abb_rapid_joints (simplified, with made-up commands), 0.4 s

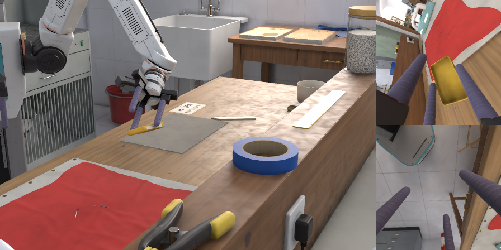R joints 124 22 76 114 91 93 -123, 433 34 104, 0 0 -100, 0 100 0, 116. L joints 161 19 -41 119 109 -69 3, 586 451 130, 81 -41 -42, -57 -37 -73, 71. Torso joints 585. Camera 1926 205 590, -91 25 -33, 27 96 -1
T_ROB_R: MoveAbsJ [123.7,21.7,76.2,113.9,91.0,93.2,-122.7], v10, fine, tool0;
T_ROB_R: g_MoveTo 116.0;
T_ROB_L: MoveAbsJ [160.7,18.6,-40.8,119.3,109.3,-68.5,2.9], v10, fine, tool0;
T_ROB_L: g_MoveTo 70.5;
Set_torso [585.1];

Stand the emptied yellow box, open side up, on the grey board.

T_ROB_R: MoveAbsJ [123.7,21.7,76.2,113.9,90.9,93.2,-122.6], v10, fine, tool0;
T_ROB_L: MoveAbsJ [157.7,12.1,-56.4,123.3,109.6,-80.2,21.8], v300, fine, tool0;
T_ROB_L: g_MoveTo 69.0;
